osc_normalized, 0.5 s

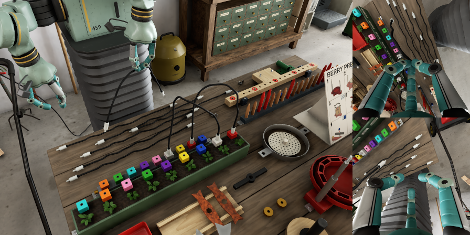R 410 -282 294, 1 13 -99, -86 -50 -7, 37, tips 0 -26 146, 23 13 147, -23 14 146. L 440 -15 349, 1 -18 -98, -100 -7 1, 0, tips 0 9 148, 5 -4 148, -5 -2 146. Base. Camera 1104 -267 802, -62 36 -70, 51 86 0

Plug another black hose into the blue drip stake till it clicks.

[0.005, 0.188, -0.023, -0.006, 0.005, 0.085, 0.49, 0.000, 0.000, 0.000, 0.000, 0.000, 0.000, 0.000, 0.000, 0.000, -0.019, 0.016, 0.053, -0.026, -0.006, 0.003, 0.46, 0.000, 0.000, 0.000, 0.000, 0.000, 0.000, 0.000, 0.000, 0.000, 0.000, 0.000, 0.000]
